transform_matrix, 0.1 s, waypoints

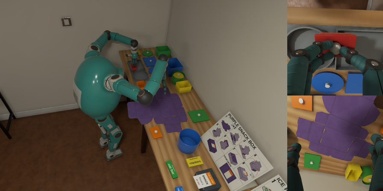R 300 -377 303, 0 0 -100, 0 100 0, 126, tips 0 -75 146, 12 74 147, -12 74 147. L 422 201 100, 1 1 -100, 29 96 1, 10, tips 0 17 144, 12 -11 145, -12 -9 146. Base. Camera -408 -1207 1241, 41 59 -69, 85 -53 5
right matrix: -1.000 0.001 0.003 0.300 0.001 1.000 0.000 -0.377 -0.003 0.000 -1.000 0.303; gripper: 0.126; thumb: 0.000 -0.075 0.146; index: 0.012 0.074 0.147; middle: -0.012 0.074 0.147
left matrix: -0.957 0.291 0.006 0.422 0.291 0.957 0.007 0.201 -0.004 0.008 -1.000 0.100; gripper: 0.010; thumb: 0.000 0.017 0.144; index: 0.012 -0.011 0.145; middle: -0.012 -0.009 0.146
base: 0.000 0.000 0.000

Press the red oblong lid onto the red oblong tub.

right matrix: -1.000 0.002 0.003 0.301 0.002 1.000 0.001 -0.377 -0.003 0.001 -1.000 0.302
left matrix: -0.950 0.311 0.012 0.416 0.311 0.950 0.001 0.150 -0.011 0.005 -1.000 0.108; gripper: 0.000; thumb: 0.000 -0.006 0.133; index: 0.012 0.008 0.136; middle: -0.012 0.009 0.137
